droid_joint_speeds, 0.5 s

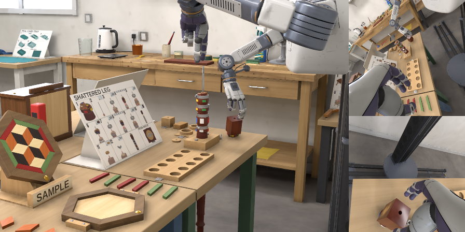R joints -3 80 -29 102 95 -72 -112, 305 -453 101, 9 -22 -97, -53 82 -24, 71, tips 15 4 124, 24 89 125, 6 90 125, -10 40 66, -21 39 60. L joints 77 82 -60 109 -53 89 120, 401 332 434, 0 0 -100, 3 100 0, 31, tips 13 -24 124, 21 -74 125, 4 -67 125, -10 -42 57, -22 -41 51. Torso joints 817. Base. Camera 282 1686 587, 13 -96 -23, -99 -14 0

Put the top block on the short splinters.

[0.03, -0.10, -0.05, -0.12, -0.05, 0.03, -0.02, 0.32, 0.000, 0.003, 0.000, 0.000, -0.003, 0.000, 0.000, -0.004, 0.000, 0.000, 0.000, 0.001, -0.001, 0.002, 0.000, 0.00, 0.00, 0.00, 0.00, 0.00, 0.00, 0.00, 0.67, 0.000, 0.000, 0.000, 0.000, 0.000, 0.000, 0.000, 0.000, 0.000, 0.000, 0.000, 0.000, 0.000, 0.000, 0.000, 0.001, 0.000, 0.000, 0.000]
